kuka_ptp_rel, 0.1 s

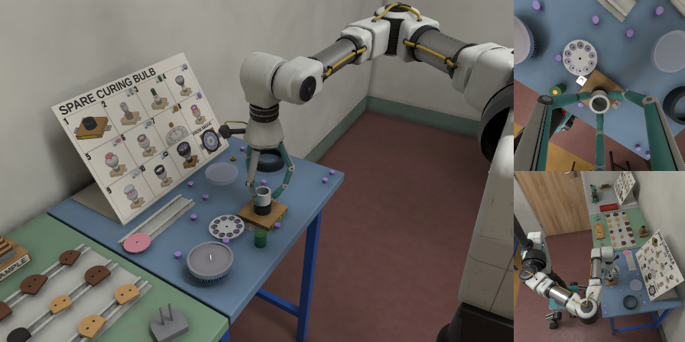R joints 98 42 -96 126 89 -86 167, 495 -98 61, 0 0 -100, 12 -99 0, 39, tips 0 -26 200, 23 12 200, -22 14 200. Torso joints 284. Base. Camera 100 528 644, 45 -69 -57, -83 -55 0

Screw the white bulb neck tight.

GRIP(46.2)
